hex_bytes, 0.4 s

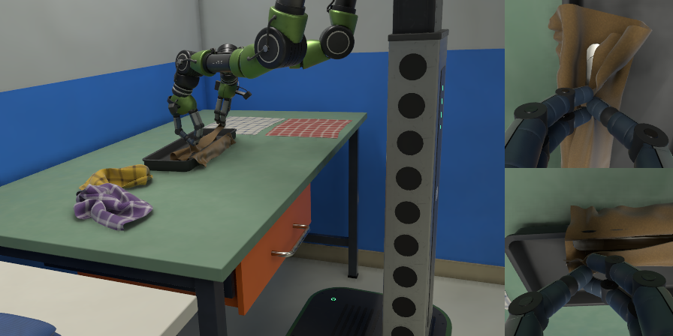R -124 318 1681, -26 96 9, -26 2 -97, 0, tips 0 -5 145, 12 7 148, -12 0 145. L -203 338 1482, 21 97 -9, -92 23 32, 0, tips 0 7 146, 12 -4 147, -12 -4 147. Base. Camera 1204, -1 28 96, 100 5 0

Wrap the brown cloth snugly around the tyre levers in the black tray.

80C8048057F581A804FFF8008008008008008008008008007FB7EE8068178027FFFFF800800800800800800800800800800800800
